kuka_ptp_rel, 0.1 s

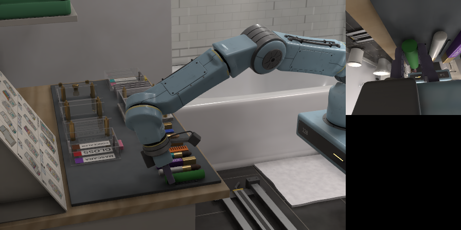R joints -19 68 -18 51 -9 97 -26, 677 146 31, -31 1 -95, -1 -100 0, 23. Torso joints 505. Base. Camera 966 1194 665, -25 -88 -39, -96 28 -1

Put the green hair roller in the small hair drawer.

GRIP(18.2)
